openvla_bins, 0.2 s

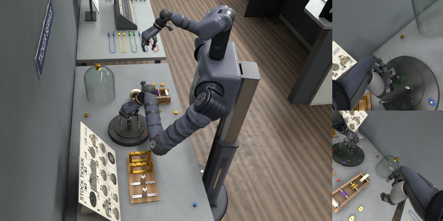R -104 -369 1765, -9 71 70, -89 25 -37, 23, tips 15 21 124, 15 73 125, 7 44 74, -10 40 66, -21 39 59. L -208 36 1654, -8 71 70, 98 -7 18, 9, tips 17 -30 106, 18 -63 108, 6 -45 63, -10 -42 56, -22 -42 51. Base. Camera 1311, 8 -71 -70

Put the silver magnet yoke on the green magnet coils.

128 128 128 128 128 128 61 128 128 128 128 128 128 128 128 128 128 128 128 128 128 128 129 141 141 128 127 127 0 128 128 128 128 128 128 128 128 128 128 128 128 128 128 128 128 128 128
